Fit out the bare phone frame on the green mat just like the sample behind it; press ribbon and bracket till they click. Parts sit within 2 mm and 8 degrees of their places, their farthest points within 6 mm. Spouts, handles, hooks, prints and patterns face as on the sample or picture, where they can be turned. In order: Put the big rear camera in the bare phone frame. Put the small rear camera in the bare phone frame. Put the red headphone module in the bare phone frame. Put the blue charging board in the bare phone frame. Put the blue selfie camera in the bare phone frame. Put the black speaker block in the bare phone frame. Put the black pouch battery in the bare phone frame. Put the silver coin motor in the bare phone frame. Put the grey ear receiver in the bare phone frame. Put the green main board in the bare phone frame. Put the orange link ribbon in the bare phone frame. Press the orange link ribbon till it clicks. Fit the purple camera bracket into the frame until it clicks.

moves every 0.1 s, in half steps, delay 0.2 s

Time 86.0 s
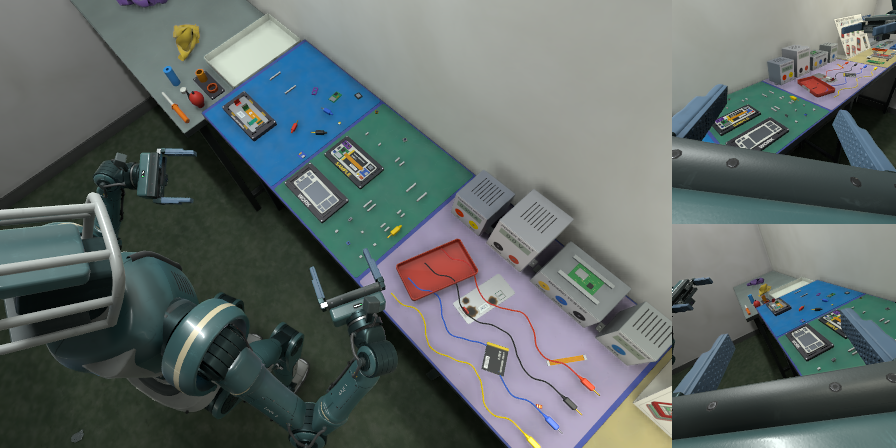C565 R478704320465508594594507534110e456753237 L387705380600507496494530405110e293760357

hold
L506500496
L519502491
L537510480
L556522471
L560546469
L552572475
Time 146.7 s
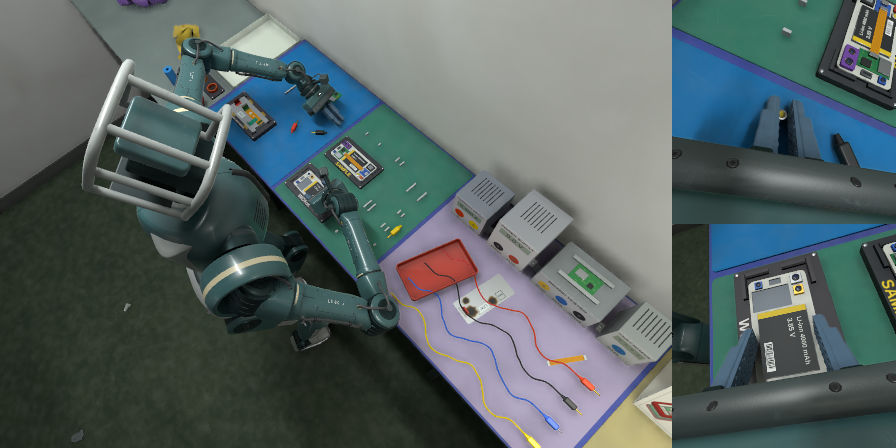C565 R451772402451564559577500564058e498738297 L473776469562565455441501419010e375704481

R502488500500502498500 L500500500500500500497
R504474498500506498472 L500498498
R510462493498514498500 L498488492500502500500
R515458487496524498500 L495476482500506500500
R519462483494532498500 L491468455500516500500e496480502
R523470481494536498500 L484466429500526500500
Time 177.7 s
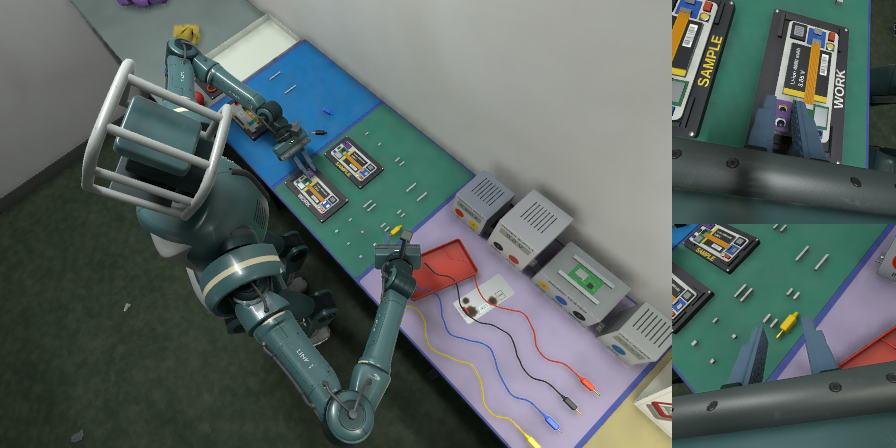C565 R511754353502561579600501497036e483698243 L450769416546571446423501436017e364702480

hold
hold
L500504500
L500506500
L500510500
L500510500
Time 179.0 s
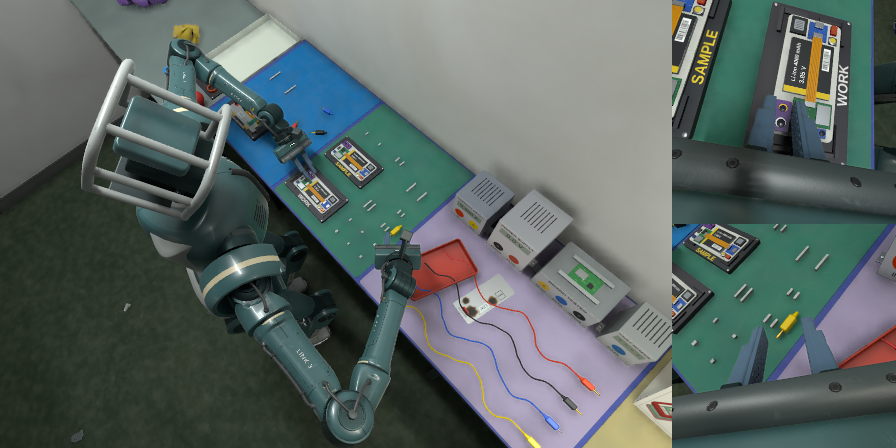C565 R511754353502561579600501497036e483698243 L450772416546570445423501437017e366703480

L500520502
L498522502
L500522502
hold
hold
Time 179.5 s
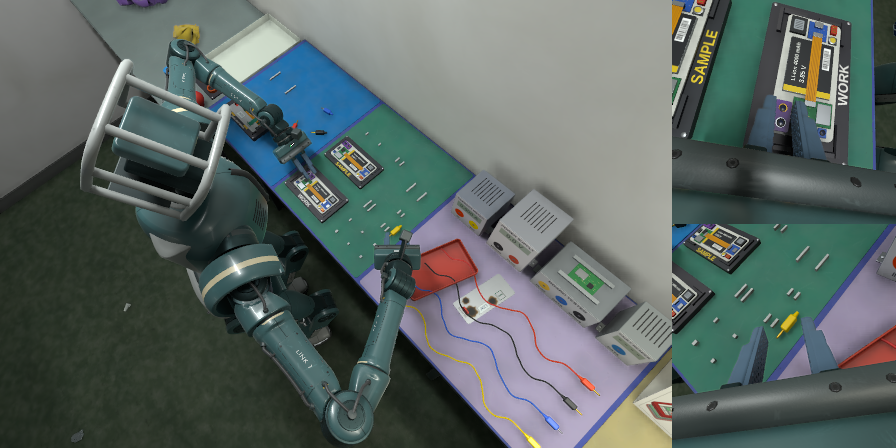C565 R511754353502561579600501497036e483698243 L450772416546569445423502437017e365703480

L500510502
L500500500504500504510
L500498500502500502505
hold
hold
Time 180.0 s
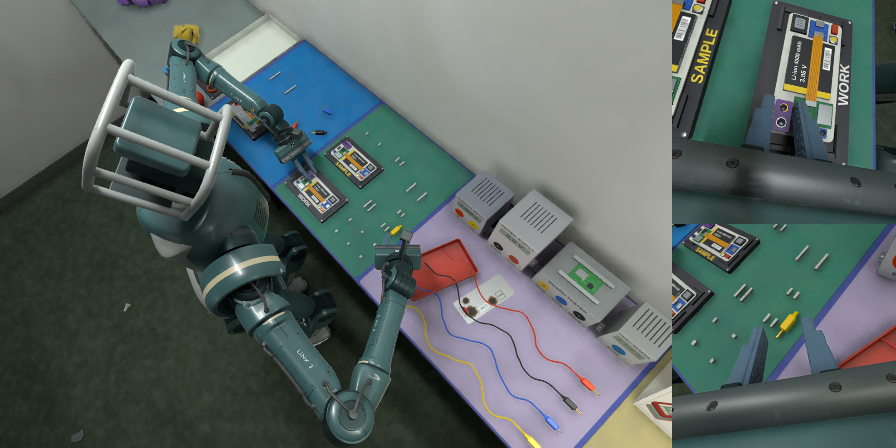C565 R511754353502561579600501497036e483699243 L450772416545570445423501437021e366703480

L500498500
L500486502
L498472504502500500540
L489452513502500500540
L481440521500500500540
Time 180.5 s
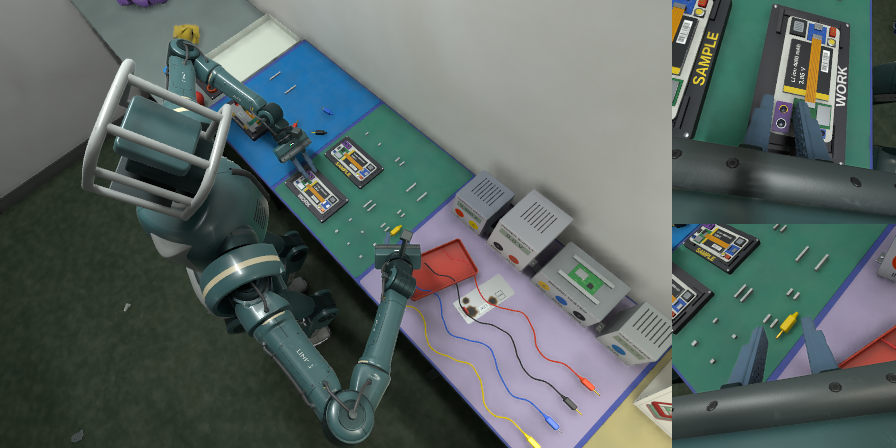C565 R511754353502561579600501497036e483698243 L450770416545570446422501437023e365702480

R500500500 L481444525498500500534
L483458521
L489472513
L494484506
hold
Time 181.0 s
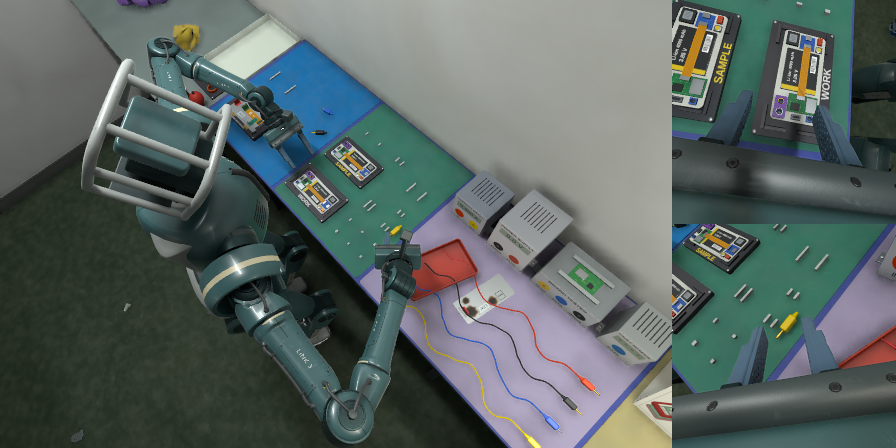C565 R511754353502561579600501497036e483698243 L445757421546571446423501437067e354697477

hold
L502500500
hold
hold
hold
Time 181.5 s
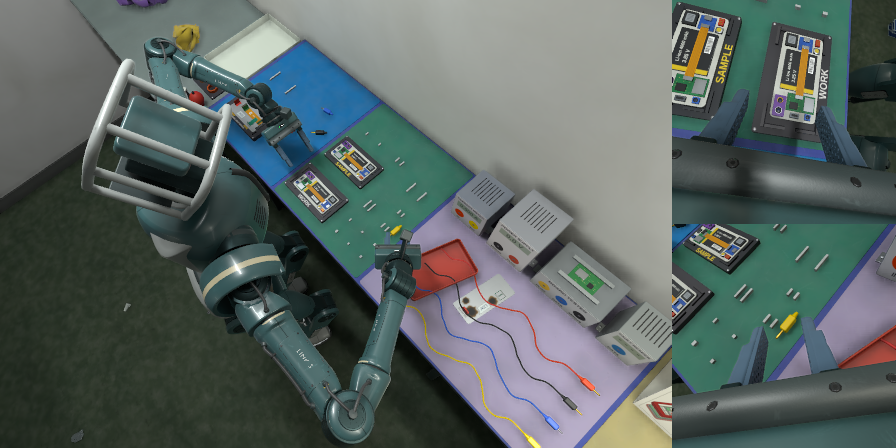C565 R511754353502561579600501497036e483698243 L445756422545570445423501437070e353696477

hold
hold
hold
hold
hold
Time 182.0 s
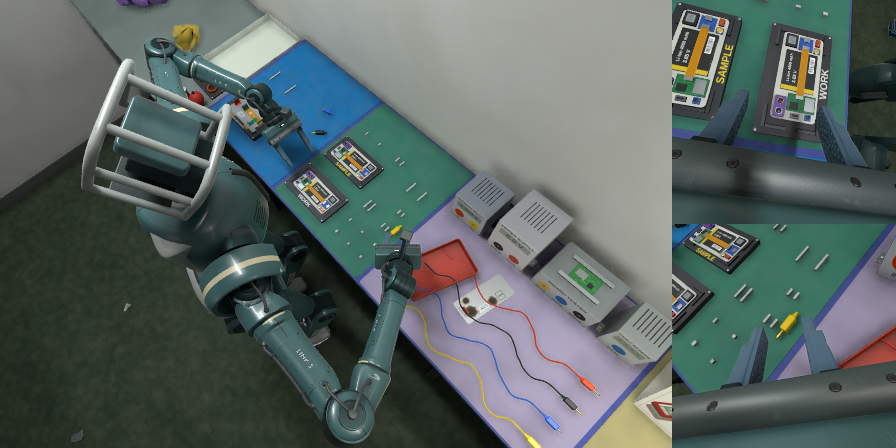C565 R511754353502561579600501497036e483698243 L445756422545570445423501437070e353696477

hold
hold
hold
hold
hold
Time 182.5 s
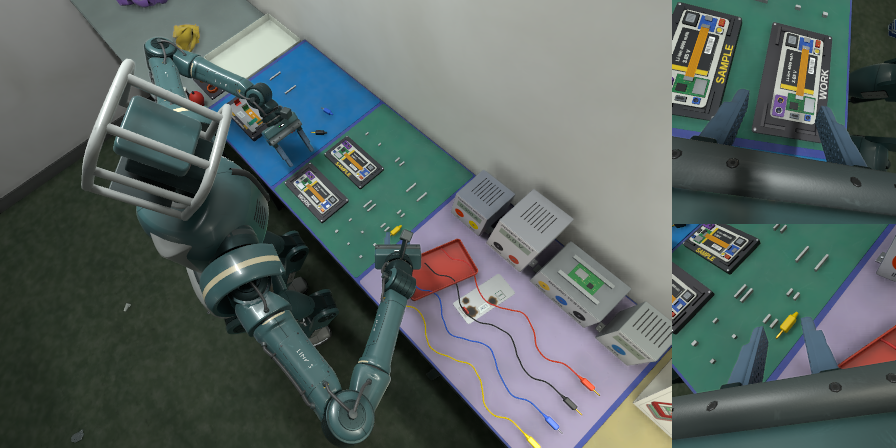C565 R511754353502561579600501497036e483698243 L445756422545570445423501437070e353696477

done
